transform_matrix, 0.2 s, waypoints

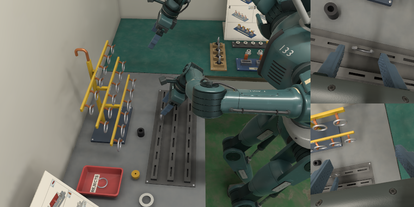R 531 -231 297, 50 -3 -86, -7 -100 -1, 110. L 484 -47 89, 50 -4 -87, -7 -100 0, 60. Base. Camera 459 794 969, 5 -70 -72, -100 -4 -4
right matrix: 0.861 -0.069 0.504 0.531 -0.063 -0.998 -0.029 -0.231 0.505 -0.007 -0.863 0.297; gripper: 0.110
left matrix: 0.864 -0.065 0.499 0.484 -0.055 -0.998 -0.036 -0.047 0.500 0.004 -0.866 0.089; gripper: 0.060
base: 0.000 0.000 0.000

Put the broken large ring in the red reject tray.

right matrix: 0.864 -0.069 0.499 0.524 -0.063 -0.998 -0.030 -0.234 0.500 -0.005 -0.866 0.296
left matrix: 0.866 -0.066 0.496 0.476 -0.055 -0.998 -0.037 -0.050 0.497 0.005 -0.868 0.083
